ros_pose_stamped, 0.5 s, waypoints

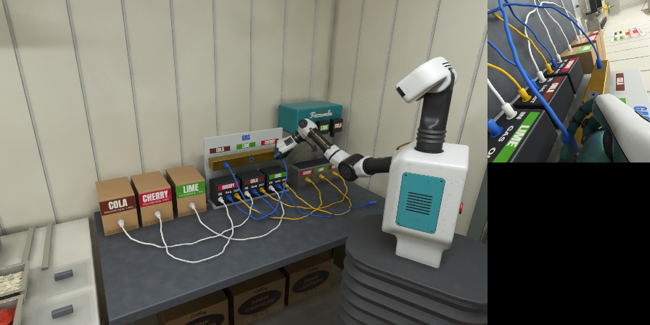R 679 -427 205, 52 -24 -82, 42 91 0, 4, tips 18 33 107, 19 59 108, 7 45 63, -10 43 55, -22 42 51. Base. Camera -40 924 753, 53 -77 -35, -82 -57 0
pose: {position: {x: 0.6788, y: -0.4268, z: 0.2047}, orientation: {x: 0.204, y: 0.931, z: -0.066, w: 0.295}}
gripper: {position: 0.0043}
thumb: {thumb_x: 0.0180, thumb_y: 0.0327, thumb_z: 0.1067}
index: {index_x: 0.0194, index_y: 0.0589, index_z: 0.1080}
middle: {middle_x: 0.0066, middle_y: 0.0450, middle_z: 0.0629}
ring: {ring_x: -0.0102, ring_y: 0.0432, ring_z: 0.0555}
little: {little_x: -0.0218, little_y: 0.0418, little_z: 0.0507}
base: {forward: 0.0000, left: 0.0000, turn_left: 0.000}

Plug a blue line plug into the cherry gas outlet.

pose: {position: {x: 0.6894, y: -0.4300, z: 0.2079}, orientation: {x: 0.203, y: 0.931, z: -0.067, w: 0.296}}
gripper: {position: 0.0000}
thumb: {thumb_x: 0.0183, thumb_y: 0.0406, thumb_z: 0.1027}
index: {index_x: 0.0204, index_y: 0.0500, index_z: 0.1031}
middle: {middle_x: 0.0066, middle_y: 0.0450, middle_z: 0.0630}
ring: {ring_x: -0.0103, ring_y: 0.0433, ring_z: 0.0553}
little: {little_x: -0.0216, little_y: 0.0420, little_z: 0.0506}
base: {forward: -0.0001, left: -0.0001, turn_left: 0.000}
